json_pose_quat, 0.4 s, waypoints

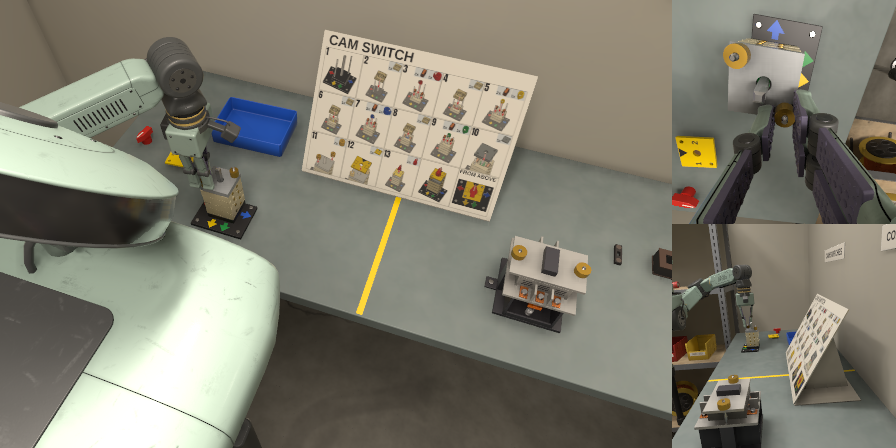R 542 132 128, 0 0 -100, -99 -15 0, 15. Base. Camera -18 -299 885, 57 17 -80, 32 -95 2
{"arm": {"position": [0.542, 0.132, 0.128], "rotation": [0.001, -0.760, 0.650, 0.001], "gripper": 0.015}, "base": [0.000, 0.000, 0.000]}

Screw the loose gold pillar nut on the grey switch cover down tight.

{"arm": {"position": [0.542, 0.133, 0.128], "rotation": [0.002, -0.601, 0.799, 0.000], "gripper": 0.030}}
